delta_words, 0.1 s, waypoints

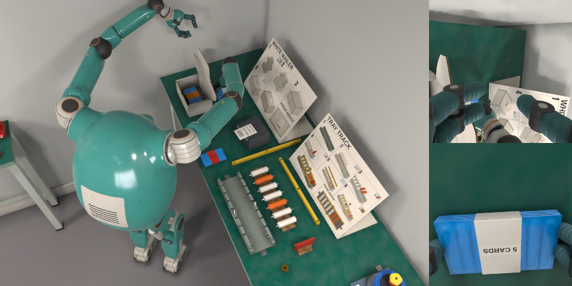R 28 1596 1481, -6 98 17, -97 -1 -23, 103, tips 0 -61 146, 12 59 146, -12 59 147. L -138 1278 1585, 59 77 25, 72 -64 28, 30, tips 0 24 146, 12 -22 147, -12 -23 147. Base. Camera 1614, -2 81 59, 100 2 0

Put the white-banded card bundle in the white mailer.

R right 10 up 70 near 10 cw 7 close 14t500516501i500485501m500487501 L right 6 away 1 tipaway 0 open 1t500500500i500500500m500500500 B500500500
